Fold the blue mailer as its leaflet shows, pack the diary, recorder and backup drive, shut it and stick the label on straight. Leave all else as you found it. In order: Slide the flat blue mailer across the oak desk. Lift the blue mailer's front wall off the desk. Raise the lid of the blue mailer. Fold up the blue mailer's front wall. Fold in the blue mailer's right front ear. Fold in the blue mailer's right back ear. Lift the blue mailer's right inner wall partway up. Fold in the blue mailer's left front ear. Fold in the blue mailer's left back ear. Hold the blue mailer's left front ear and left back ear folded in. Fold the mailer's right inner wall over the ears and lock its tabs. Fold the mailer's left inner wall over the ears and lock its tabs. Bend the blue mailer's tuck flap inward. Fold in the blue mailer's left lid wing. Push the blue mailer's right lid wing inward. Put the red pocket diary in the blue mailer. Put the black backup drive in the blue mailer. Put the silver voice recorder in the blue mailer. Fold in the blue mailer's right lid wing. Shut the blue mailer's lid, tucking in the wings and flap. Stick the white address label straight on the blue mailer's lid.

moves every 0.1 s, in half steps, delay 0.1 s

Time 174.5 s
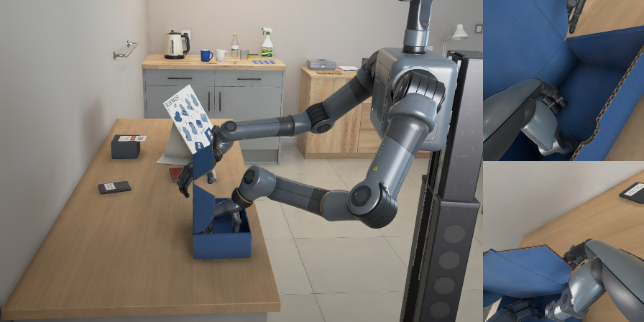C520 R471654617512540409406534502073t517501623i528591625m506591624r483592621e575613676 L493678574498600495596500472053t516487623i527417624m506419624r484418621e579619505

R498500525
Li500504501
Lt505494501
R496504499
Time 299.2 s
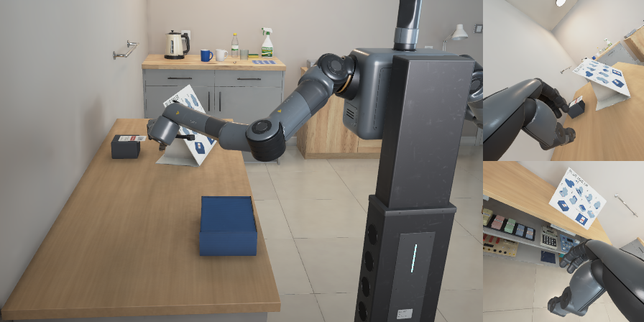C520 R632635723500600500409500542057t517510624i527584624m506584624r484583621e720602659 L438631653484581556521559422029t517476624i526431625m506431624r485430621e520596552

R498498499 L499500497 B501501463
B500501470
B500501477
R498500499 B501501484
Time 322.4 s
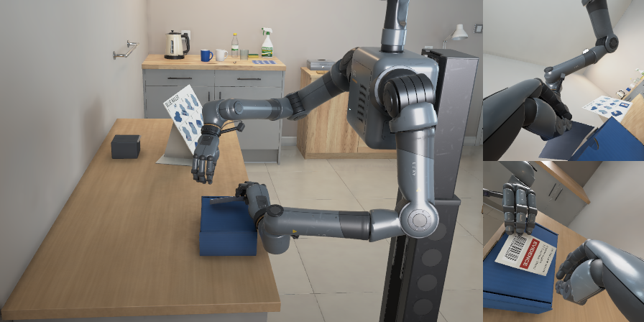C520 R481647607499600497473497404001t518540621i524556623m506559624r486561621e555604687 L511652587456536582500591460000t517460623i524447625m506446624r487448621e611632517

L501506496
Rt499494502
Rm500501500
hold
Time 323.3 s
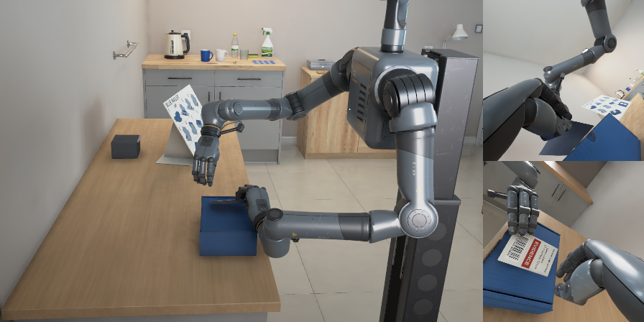C520 R482648607499600498477498403010t516534624i525560625m506560625r486561621e554604686 L511653585456536582500591459000t517460623i524447625m506446624r487448621e611632517

R523530472510472499500
R519528474507474500500 L501502498
R513526480504482501500 L501502498
R509524487503492499500 L501504498t501494498i500505499m500502499r500501500
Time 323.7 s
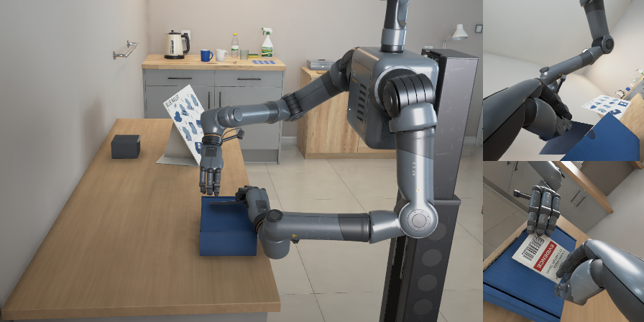C520 R486654601498600504497504400010t516533624i525560625m506560625r486561621e551605682 L510654585456536582500591459000t517460623i524447625m506446624r487448621e610632517

R505518492
R503514495
R499508497
R498504499
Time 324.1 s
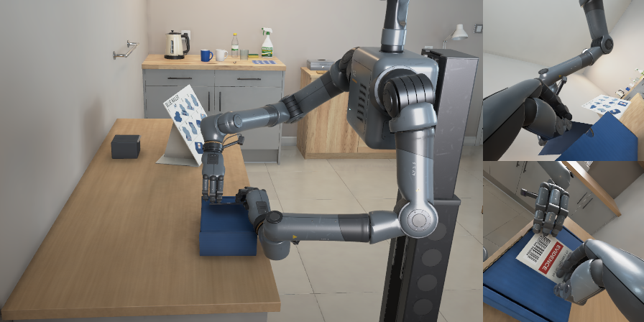C520 R487658599499600505501505400010t516533624i525560625m506560625r486561621e551606680 L511655585456536582500591459000t517460623i524448625m506446624r487449621e610632518

Lm500502499r500501499
hold
hold
Lt501497499i500502499m500501500
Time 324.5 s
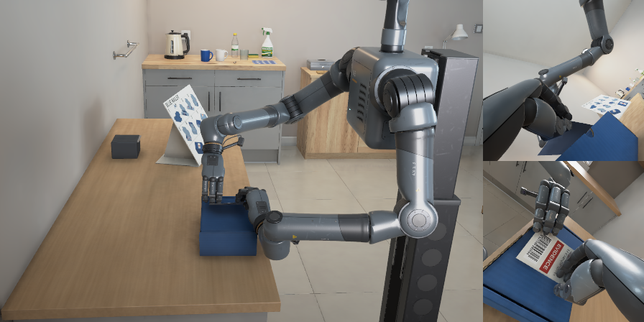C520 R487659599499600505501505400010t516533624i525560625m506560625r486561621e551606679 L511654585456536582500591459000t517460623i524448625m506446624r487449620e610632518

Lt500499500i500501500m500499500r500500501
Lt500501500i500499500r500498501
Lt500502500i500498500m500498500r500497500
Lt500503500i500497500m500497500r500497500
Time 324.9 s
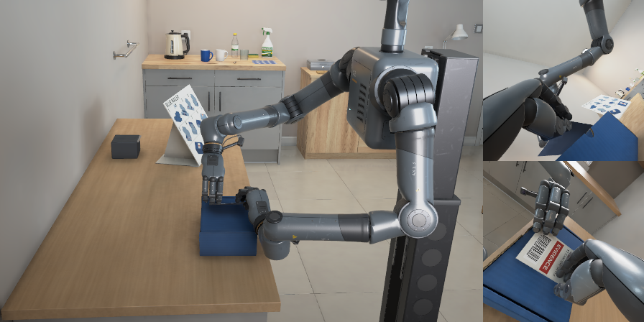C520 R487659599499600505501505400010t516533624i525560625m506560625r486561621e551606679 L511654585456536582500591459000t517461623i524447626m506445624r487449621e610632517

Lt500503500i501493501m500497500r500497500
Lt500509500i501490499m500491500r499489500
Lt501516499i502481499m500487500r499484500
Lt501517499i501485498
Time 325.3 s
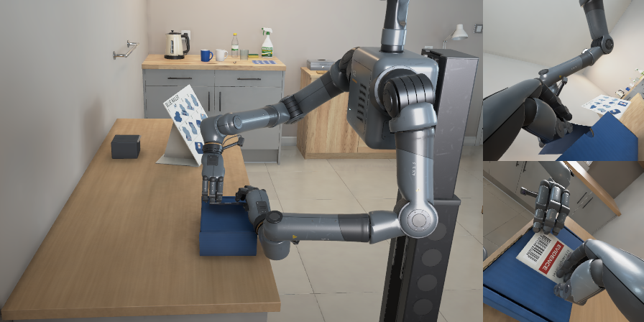C520 R487659599499600505501505400010t516533624i525560625m506560625r486561621e551606679 L511654585456536582500591459007t516466623i524445626m506441624r487443621e610632517

Lt501514499i501490500
hold
Lt500504500
R500502500 Lt499500501
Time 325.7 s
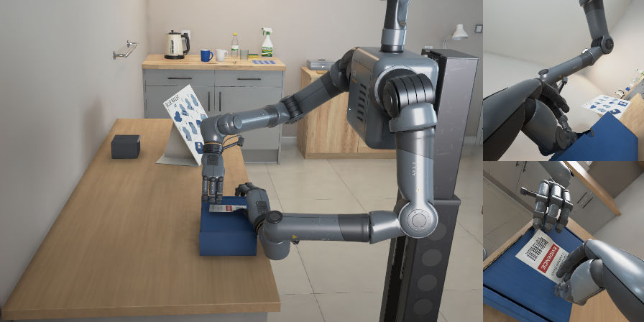C520 R487659599499600505501505400010t516533624i525560625m506560625r486561621e551606679 L511654585456536582500591459037t518484622i526430625m506430624r485430621e610632517

R501502498 Lt499498501
R502504497 Lt499497501
R502506497 L500498500t500496501
R499506497 Lt500496500
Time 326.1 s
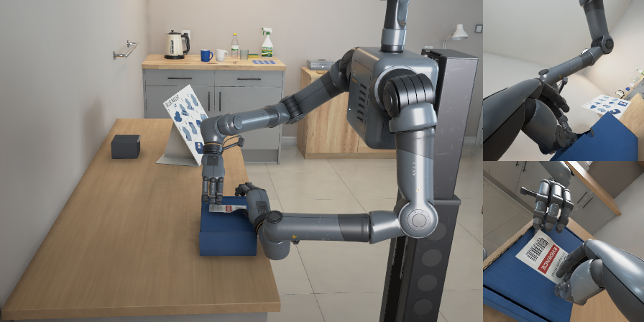C520 R487659599498600505501505400010t516533624i525560625m506560625r486561621e551606679 L511654585456537582500591459036t517483623i526430625m506430624r485430621e610632517

R499506497 Lt500496500
R501508498 Lt500496500
R501510498 Lt500497500
R501510498 L501500498
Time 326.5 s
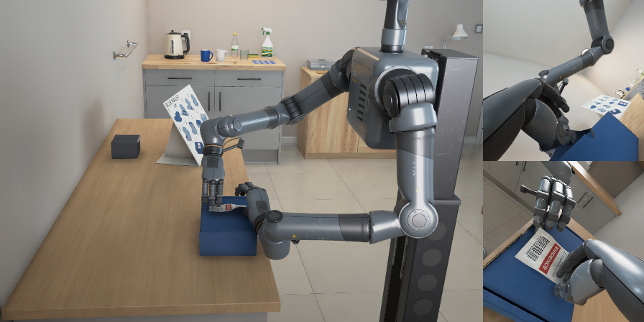C520 R487660598498600505500505400010t516533624i525560625m506560625r486561621e551606679 L511654585456536582500591459032t517479624i526430625m506430624r485430621e610632517

R500512500 L502500494
R501514503 L502498487e503498488
Ri500503501 L504498476e505496484
Ri500504501 L507496467t502498499e511494483
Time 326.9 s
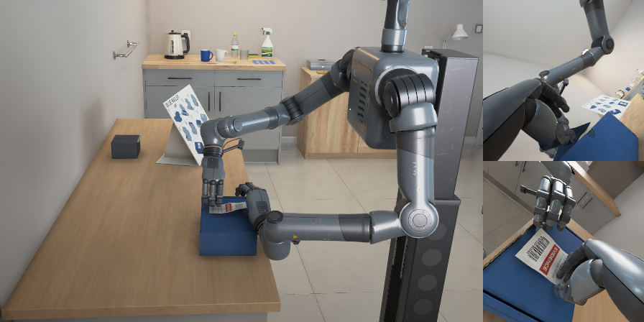C520 R487661597498600504501504400009t516533624i524558624m506560624r486561621e551607678 L511654584456536582500591459031t516478624i526430625m506430624r485430621e610632517

Ri500504501 L511492457500500500500e516492482
L513488454e520490480
L515484452t502497499e523488477
Ri500499500 L514484461
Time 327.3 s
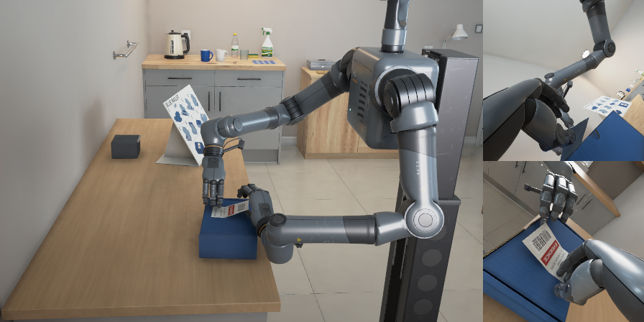C520 R488660597499600504501504400011t516534624i525562625m506560624r486561621e551607678 L513653577456536582500592460032t516479624i526430625m506430624r485430621e612630513

R499514504 L508490477
L501496491
Rt501500500
hold
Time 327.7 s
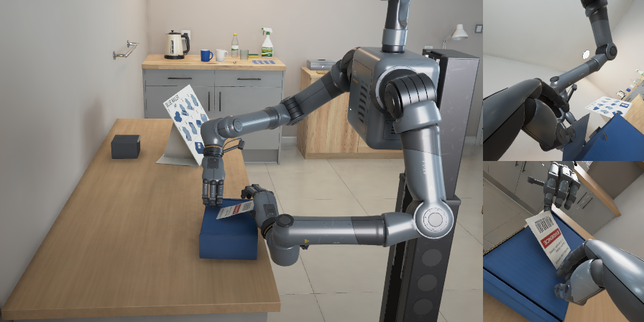C520 R488661597498600504501504400010t516533624i525560624m506560624r486561621e551607678 L515650571456536582500591460029t518476623i526430625m506430624r485430621e615629511

L497500501t499501501
hold
hold
Ri500502501
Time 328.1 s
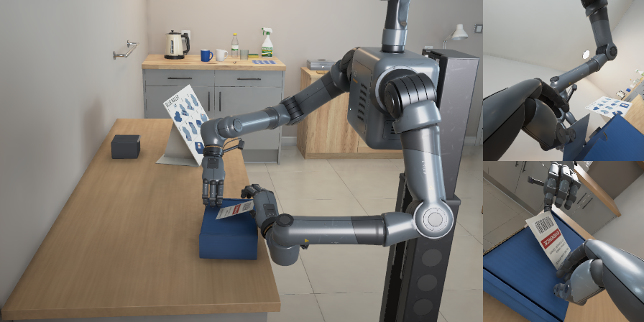C520 R487661597498600504501504400010t517533624i525560624m506560624r486561621e551607678 L515650571456536582500592460030t518476623i526430625m506430624r485430621e615629511

L496502502t500501500
Rt500500499
L496502502t499501500
Rt499500500
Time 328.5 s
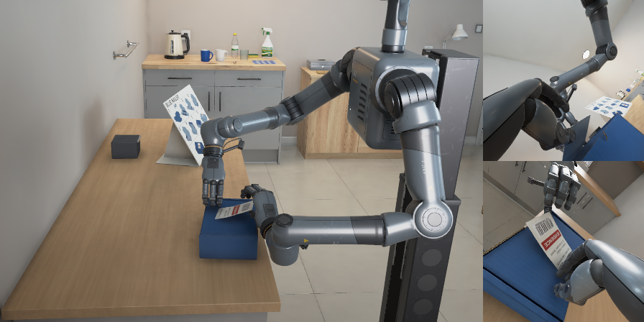C520 R487661597498600504501504400010t517533624i525560625m506560624r486561621e551607678 L514650571456536582500591460031t517477624i526430625m506430624r485430621e615629511

L497500501
Rt500500501
hold
R500506507
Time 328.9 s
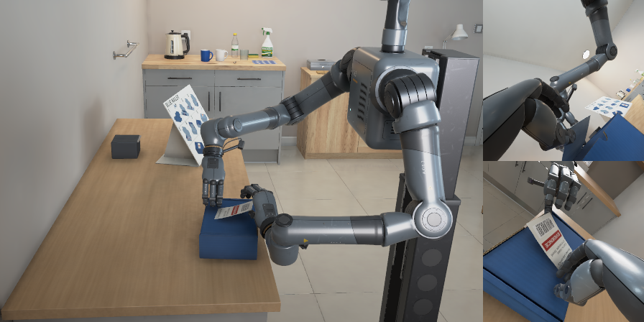C520 R487661597498600504501504400010t516533624i525560625m506560624r486561621e551607678 L514650571456536582500592460031t516477624i526430625m506430624r485430621e615629511

R499496509
R497480512500506500500 Lt501500500
R496464514497514501500 Lt501500499
R495458516494522501500i500499499 L501500503499498502500
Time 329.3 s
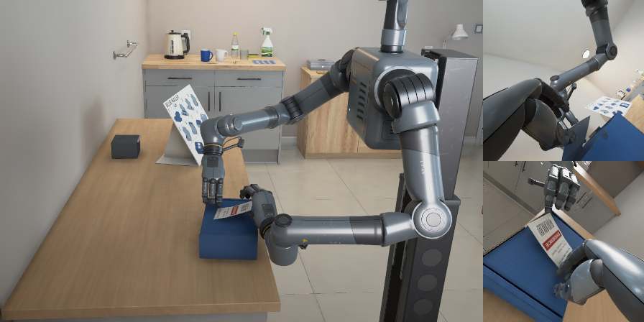C520 R487659599499600505499505400011t517533624i525562625m506560624r486561621e551606680 L514650571456536582500591460031t516477624i526430625m506430624r485430621e615629511

R493460517493528500500i500498499 L499500504
R491464518491532499500 L498500506500496500500
R490468515491530499500 L496500507
R493476510494522498500 L496500509500496500500
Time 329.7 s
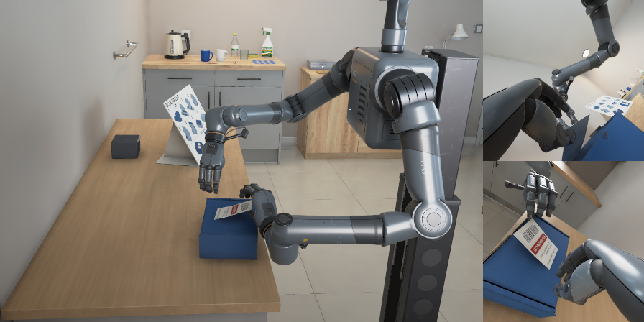C520 R486650602499600500479499402010t517533624i525560624m506560624r486561621e555606685 L514650572454536581500591459031t517477623i526430625m506430624r485430621e615629511

R496486507497514501500 L496500509500494500500
R496494502 L497500508t500500501
L497500508500496500500
R501500498 L496500509500494500500
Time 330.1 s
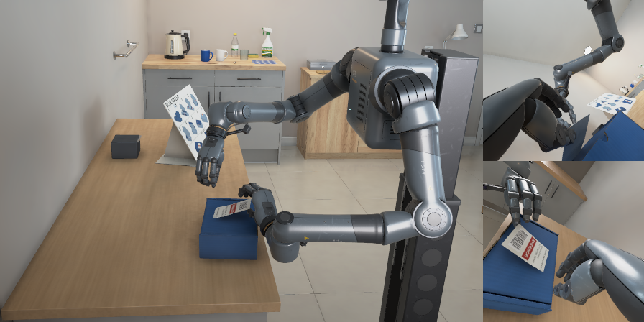C520 R484647603499600497468497405010t517533624i525560624m506560624r486561621e557607687 L513650574452536580502591459031t517477623i526430625m506430624r485430621e616630513

L496500509500494500500
L496500509500496500500
L496500509500496500500t499500500
L497500508500496500500
